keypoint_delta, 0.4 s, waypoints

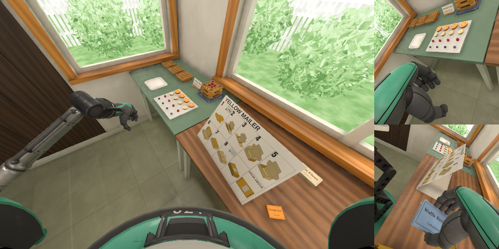R 452 402 -90, -23 97 -3, -44 -7 89, 54, tips 14 11 124, 21 80 125, 4 80 125, -12 78 121, -27 76 109. L -249 421 370, 1 100 0, -14 0 -99, 42, tips 15 -18 124, 21 -75 125, 4 -75 126, -12 -75 121, -28 -78 110. Base. Head 0 48. Camera 1431, 0 76 65, 100 0 0

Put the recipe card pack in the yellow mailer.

R506569416529503518540510491t501513499i500494500m500496500r499500501l500501500 L500500500500501496501501505t500500500m500499499r500499500l500500500 B500500500 E500500
